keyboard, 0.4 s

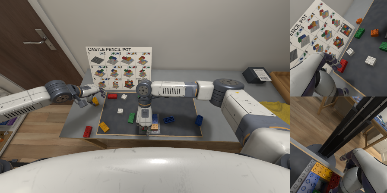R 14 603 198, 1 100 1, -1 1 -100, 65, tips 15 -8 124, 15 102 125, 6 43 74, -10 40 66, -21 39 60. L -268 555 326, 0 100 0, -55 0 -83, 54, tips 15 -12 125, 24 -81 126, 7 -82 125, -10 -40 66, -21 -39 59. Base. Head -1 58. Camera 696, 0 85 53, 100 0 0

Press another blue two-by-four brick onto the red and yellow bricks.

R> d29 r10 w5 i9 e16 j4 x9 index 0 -2 0 middle 0 1 0 ring 1 0 0 little 0 -1 0
